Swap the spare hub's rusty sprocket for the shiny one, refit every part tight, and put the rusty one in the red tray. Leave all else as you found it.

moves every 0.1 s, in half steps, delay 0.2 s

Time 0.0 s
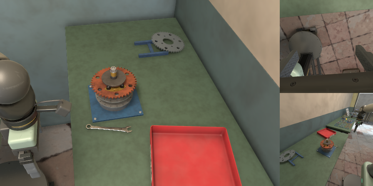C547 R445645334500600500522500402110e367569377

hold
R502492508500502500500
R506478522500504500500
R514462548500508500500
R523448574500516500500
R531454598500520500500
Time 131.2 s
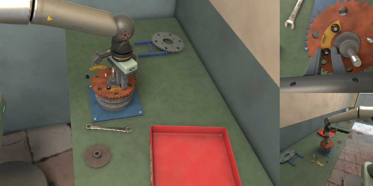C547 R491669416500600500441500581012e408585391

hold
R500500500500496500500
R500500500500482500500
R500500500500460500500
R500500500500430500500
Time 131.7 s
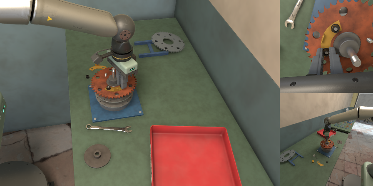C547 R491669416500600500436500577011e408585391

R500500500500406500500
R500500500500396500500e508504474
R500500500500392500500
R500500500500392500500
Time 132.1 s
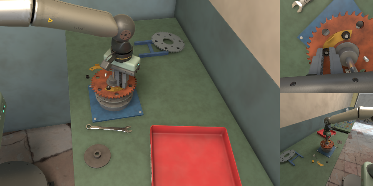C547 R491669416500600500403500523011e409586387

R500500500500392500500
R500500500500392500500e508510472
R500500500500392500500
R498500500500392500500
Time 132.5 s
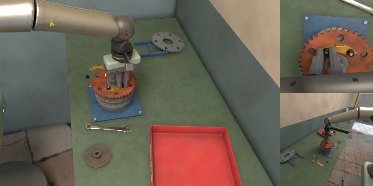C547 R491669416500600500417500445011e411587381

R498500500500392500500
R498500500500392500500e512514470
R498500500500394500500
R498500500500394502500
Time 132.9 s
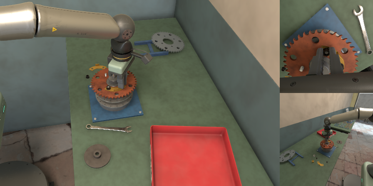C547 R491669416501600500484500401011e413589376

R498500500500392502500
R498500498500392500500e514518468
R498500498500392500500
R498500498500392500500
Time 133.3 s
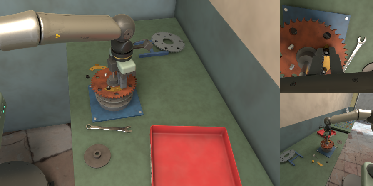C547 R491669416500600500561500420011e415593370

R498500498500392500500e516524472
R498500498498392500500
R500500498498392500500
R500500498500392500500e518530472
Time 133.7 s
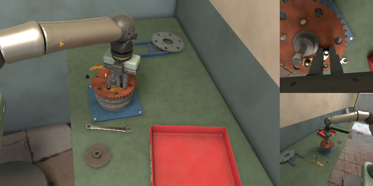C547 R491669416500600500599500490011e418598364

R500500498500394500500
R500500498500394500500
R500500498500396500500e516530478
R500500498500420500500
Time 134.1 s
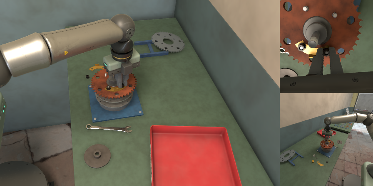C547 R491669416500600500576500565011e422604358

R500500498500448500500
R500500498500474500500
R500500498500492500500
hold
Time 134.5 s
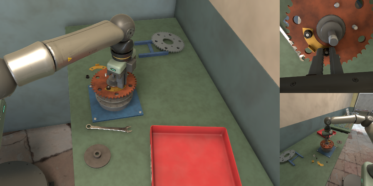C547 R491669416500600500541500591011e424607356

hold
R500500498500500500510
R500500498498500500506
hold
R500500500500502500500
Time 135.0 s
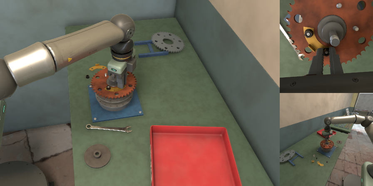C547 R491669416500600500539500592021e424607356

R500496502502510500500
R500488502500526500500
R500486500500552500500e492484510
R500492500500582500500e488478514
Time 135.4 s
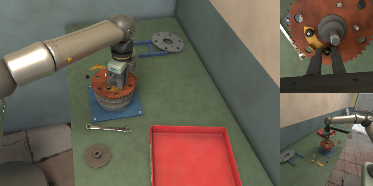C547 R491668416500600500545500589017e423606357

R500498498500602500500e486474520
R500498502500606500500
R500500502500608500500
R500500500500608500500e486474524
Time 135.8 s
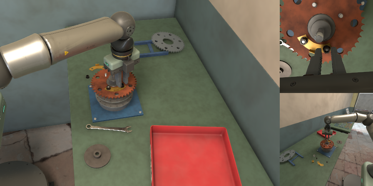C547 R491667416500600500589500545017e420601361

R500500500500608500500
R500500500500608500500
R500500502500608500500e486478526
R500500500500608500500
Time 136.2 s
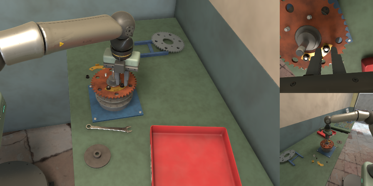C547 R491667416500600500594500465017e416595367

R500500498500610500500
R498498500500610500500e486484526
R500500500500608500500
R502500500500608500500
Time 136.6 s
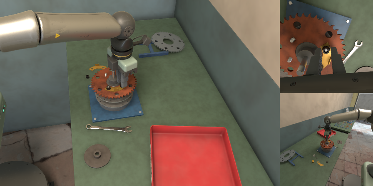C547 R491667416500600500538500407017e414591373

R500498502500608500500
R500500500500608500500e490488522
R500500500500608500500
R500500500500608500500
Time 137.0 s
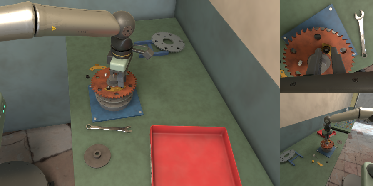C547 R491667416500600500458500409017e411588379

R500500500500608500500
R500500500500608500500e492494520
R500500500500608500500
R500500500500608500500
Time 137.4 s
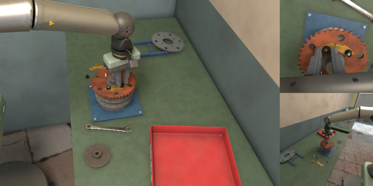C547 R491667416500600500405500469017e410586384

R500500500500608500500
R500500500500610500500e494494518
R500504500500592500500
R500514500500564500500
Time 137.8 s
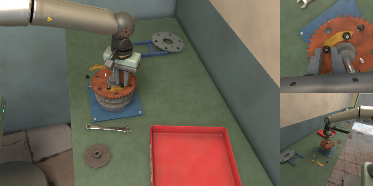C547 R491667416500600500413500549017e408585389

R500516500498536500500
R500508500500514500500
hold
hold
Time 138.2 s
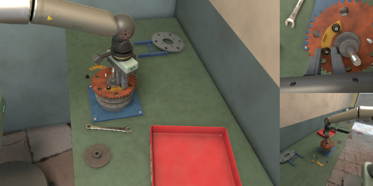C547 R491669416500600500441500580017e408585391

R500500500500500500483
hold
hold
hold
